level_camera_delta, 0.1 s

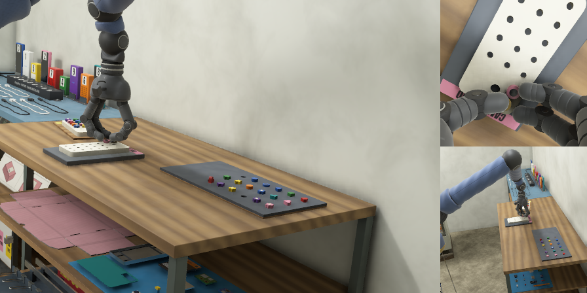R -264 395 1701, -1 100 1, -92 -1 39, 7, tips 0 -17 158, 15 15 160, -15 10 159. Base. Camera 429, 2 22 97, 100 -9 0

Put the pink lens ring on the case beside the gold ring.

R500500500500500500498t500501500i500498499m500500500 B500500500
